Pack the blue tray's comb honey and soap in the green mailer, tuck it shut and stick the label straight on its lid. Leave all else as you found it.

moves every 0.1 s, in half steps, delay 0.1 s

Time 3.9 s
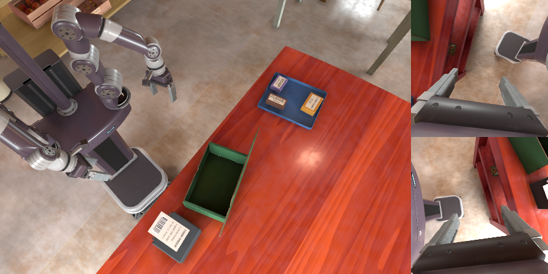C564 R394744332543589513570475433094e323652356 L447746415506597475414518548094e386653422

hold
R498494499 L498494499
R498480499e500482500 L498480499e500482500
R500464500e501464498 L500464500e502464501
R500454500e499456502 L500452500e500456500
R500450500e495458504 L500450500e496458499
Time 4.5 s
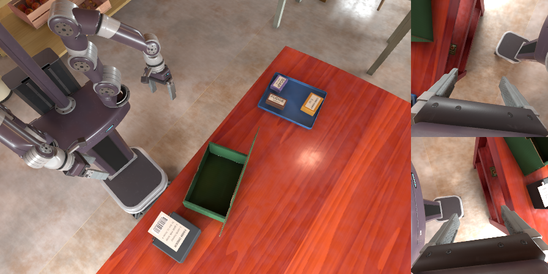C564 R394740332543589512570475433094e322649357 L447741415506597475414518548094e386649422

R498454499e499458502 L498454499e497460500
R498458499e500458500 L498458499e500460500
R500460500e500460500 L500460500e500460500
R500468500e505462496 L500470500e506460502
Re506474495 L498486499e507472500
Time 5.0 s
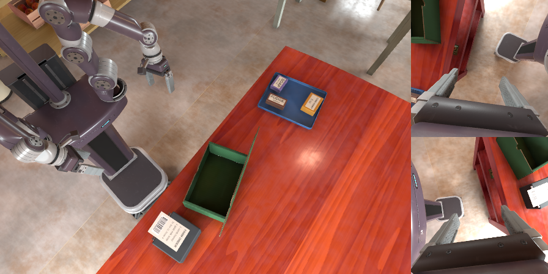C564 R394726332543589512570475433094e322637357 L447728415506597475414518548094e385637422

L498496499
hold
hold
hold
hold
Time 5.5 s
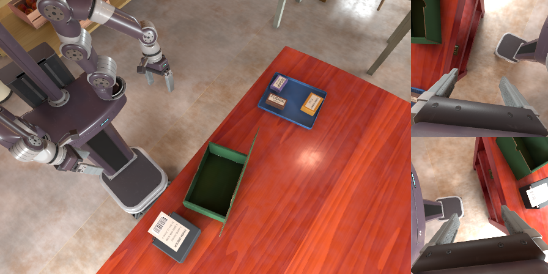C564 R394726332543589513570475433094e323634356 L447727415506597475414518548094e386634422

L500498500 B500504498
B500512494
B499522489
B499531485
B499539481
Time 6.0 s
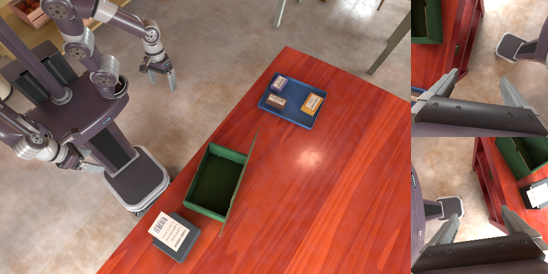C564 R396726335544589512569475432094e325634360 L451726416506597475415518550094e390634425

B499546478
B499552475
B499557472
B499561470
B500563469
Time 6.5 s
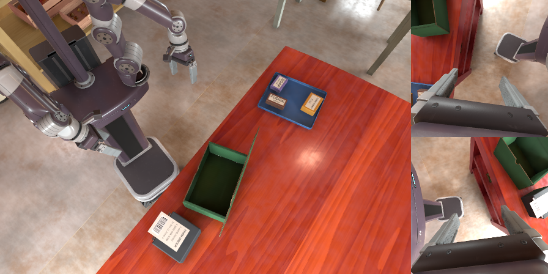C564 R410726351545589507562475426094e340634381 L473727427503597474421518558094e411634440

B500564469
B499564469
B499563470
B499559471
B499555473
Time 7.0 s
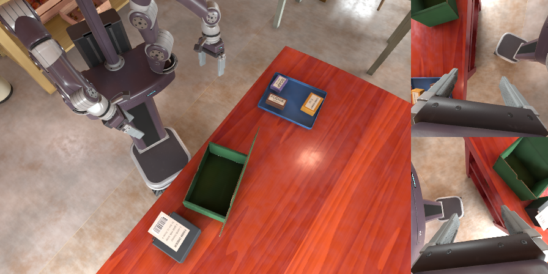C564 R430726369545589502553475419094e364634407 L501727437500597474428518567094e440634457

B499549476
B500542479
B500535483
B499527487
B499518491
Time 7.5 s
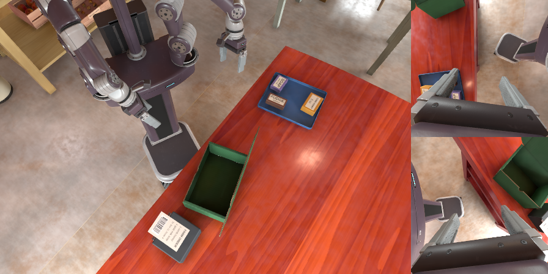C564 R444726379545589498546475415094e382634423 L521727441498597474434518573094e463634467

B500508496
hold
hold
hold
hold
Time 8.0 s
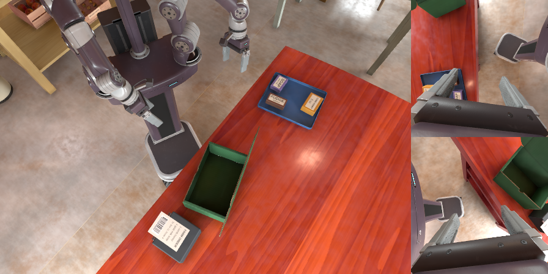C564 R445726380545589498545475414094e386634426 L522727441498597474435518573094e467634468

hold
hold
hold
hold
hold
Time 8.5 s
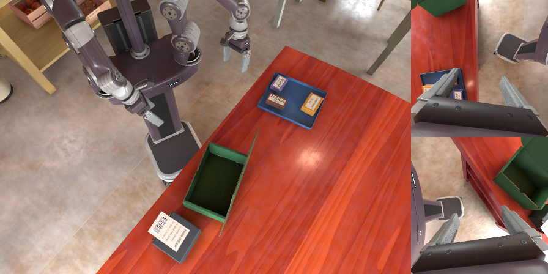C564 R446726380545589498545475414094e386634426 L523727441497597474434518573094e467634468

hold
L500500500499496502500
L503500502496490502500
L506502502492484504500
L507504500490478507500
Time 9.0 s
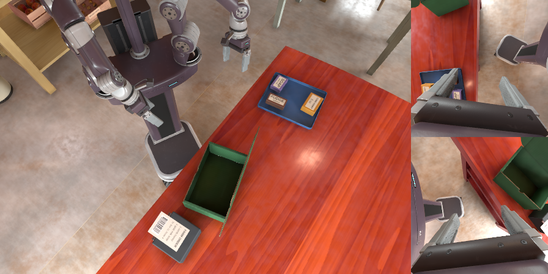C564 R446726380545589498545475414094e386634426 L523727441498596472431519569094e468634468

L509504502488472509500
L509504502488470509500
L509506502488470509500
L509504502487470508500
L508504503486470509500
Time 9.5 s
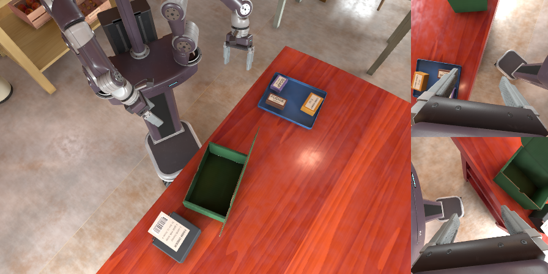C564 R446726380545589498545475414094e386634426 L526729441499592460413519546094e471634467

L509504504486468509500
L510504503488468509500
L510504503488470509500
L510504503487470508500
L510504503487470508500
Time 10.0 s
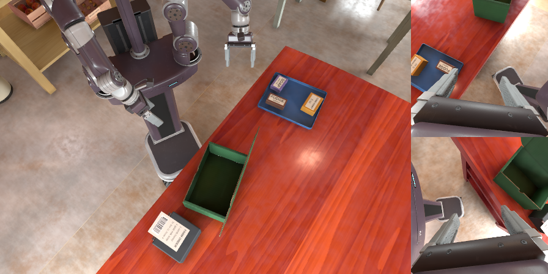C564 R446726380545589498545475414094e386634426 L529730442505586449402515516094e474634467

L510504503487470510500
L510504503487470510500
L510504503487470508500
L512504504487468508500
L514506505490468507500
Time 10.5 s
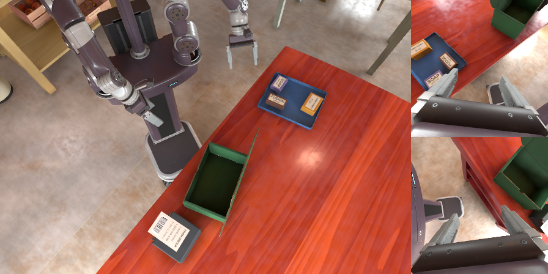C564 R446726380545589498545475414094e386634426 L532731443513580442401507488094e477635468

L517510507491468506500
L523514512494466505500
L529516514496466502500
L533520517500466500500
L533520519501466498500
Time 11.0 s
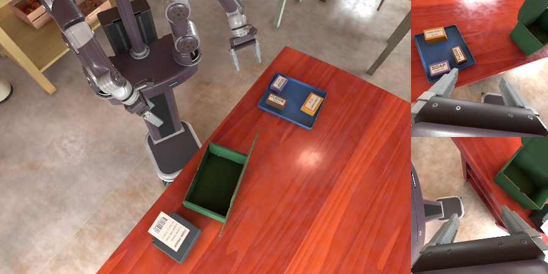C564 R446726380545589498545475414094e386634426 L539735446529576443411499454094e481636470

L533520519500466497500
L535520521498466496500
L533518519496466492500
L533516517491468488500
L533514517489470484500
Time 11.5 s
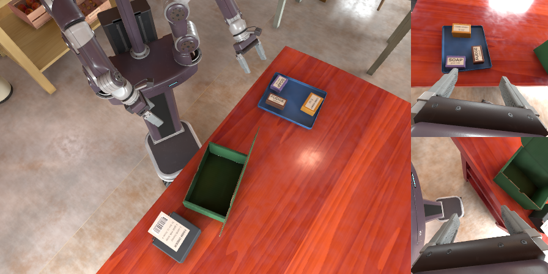C564 R446726380545589498545475414094e386634426 L548741451549573453431500428094e485639471

L530514517489472484500e527522507
L528512516489472484500e534518508
L527512515491474486500
L519508511494482488500
L511504508496488492500
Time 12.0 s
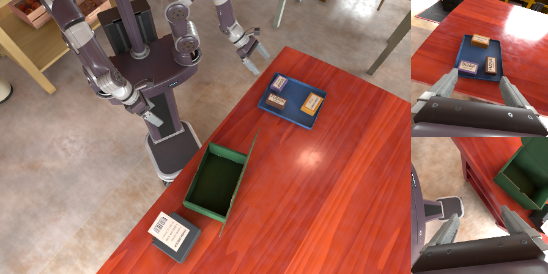C564 R446726380545589498545475414094e386634426 L556745455568562460450500414094e493645473

hold
hold
L498498499
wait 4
L497496498
hold
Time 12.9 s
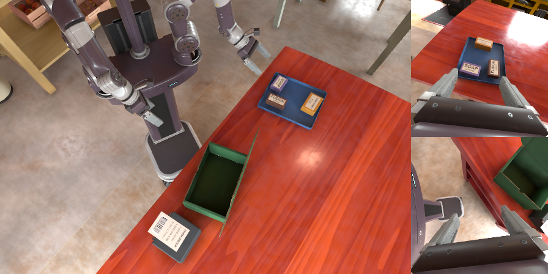C564 R446726380545589498545475414094e386634426 L558746456572559463454500411094e495647473

hold
hold
L506506499
L517514497502504501500
L529524494502506501500
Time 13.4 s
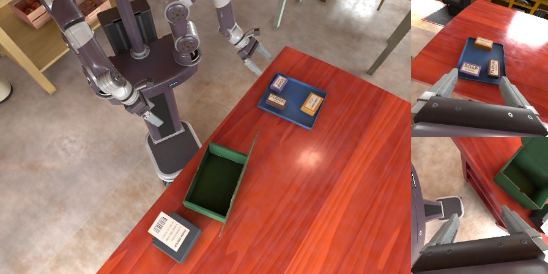C564 R445726380545589498545475414094e386634426 L558747456571559462454500411094e495647473

L540534493502508501496
L553544492502510501500
L562548491502512501500
L556544492502510501500
L546538492502508504500
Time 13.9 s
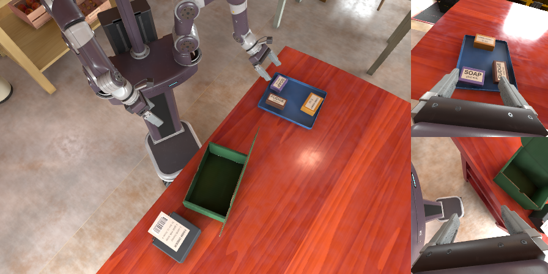C564 R446726380545589498545475414094e386634426 L572758454567561457445500416090e511656475

L530526493502506504500
L518514496502504501500
L506506499
hold
hold
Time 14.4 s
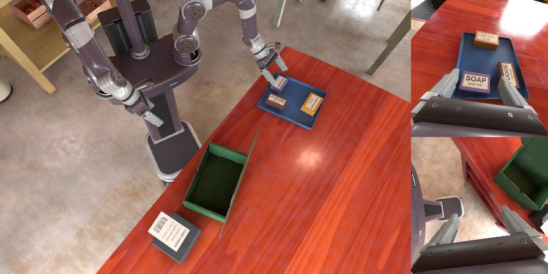C564 R446726380545589498545475414094e386634426 L579764453563563455442500419090e520662475

hold
L504510498
L509522494
L510532493500500497500
L512538491
L510534493
